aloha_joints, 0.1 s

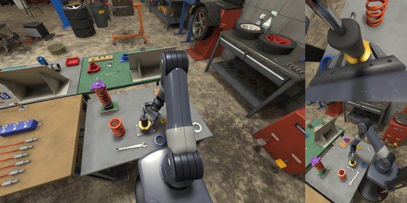R joints 9 58 97 41 64 22, 386 84 85, -35 65 -68, 88 47 0, 81. Torso joints 523. Base. Head -16 52. Camera 14 132 802, 60 -17 -79, -27 -96 0
[0.150, 1.019, 1.694, 0.715, 1.123, 0.376, 0.74, 0.523, 0.000, 0.000, 0.000, -0.272, 0.902]

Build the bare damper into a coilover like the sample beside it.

[0.224, 0.982, 1.859, 0.991, 0.977, 0.335, 0.65, 0.522, 0.000, 0.000, 0.000, -0.273, 0.902]
